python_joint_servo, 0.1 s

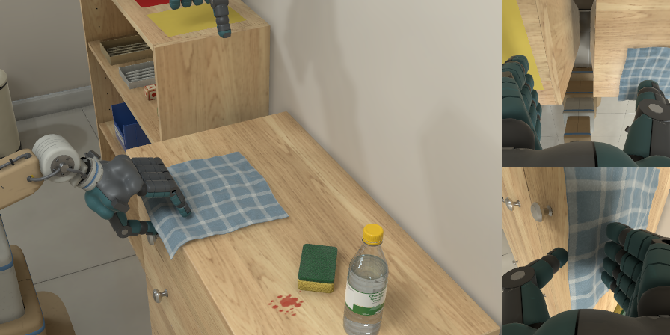R joints -22 25 125 18 -55 10, 427 -355 3, 71 1 -70, 70 -1 71, 55, tips 0 -42 180, 43 39 183, 14 39 183, -14 39 183, -43 39 183. L joints 92 -6 23 17 -107 120, 655 -68 288, 0 0 -100, 0 -100 0, 156, tips 0 97 180, 43 -93 183, 14 -93 183, -14 -93 183, -43 -93 183. Torso joints 585. Camera 91 -1513 940, 35 74 -57, 91 -42 0
right.servo_j([-0.389, 0.430, 2.177, 0.314, -0.952, 0.168])
right.gripper.move(0.055)
right.move_thumb(0.000, -0.042, 0.180)
right.move_index(0.043, 0.039, 0.183)
right.move_middle(0.014, 0.039, 0.183)
right.move_ring(-0.014, 0.039, 0.183)
right.move_little(-0.043, 0.039, 0.183)
left.servo_j([1.614, -0.110, 0.407, 0.302, -1.868, 2.098])
left.gripper.move(0.156)
left.move_thumb(0.000, 0.097, 0.180)
left.move_index(0.043, -0.093, 0.183)
left.move_middle(0.014, -0.093, 0.183)
left.move_ring(-0.014, -0.093, 0.183)
left.move_little(-0.043, -0.093, 0.183)
torso.move(0.585)

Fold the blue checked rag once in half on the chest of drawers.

right.servo_j([-0.391, 0.446, 2.183, 0.320, -0.951, 0.180])
right.gripper.move(0.049)
right.move_thumb(0.000, -0.037, 0.180)
right.move_index(0.043, 0.035, 0.183)
right.move_middle(0.014, 0.035, 0.183)
right.move_ring(-0.014, 0.035, 0.183)
right.move_little(-0.043, 0.035, 0.183)
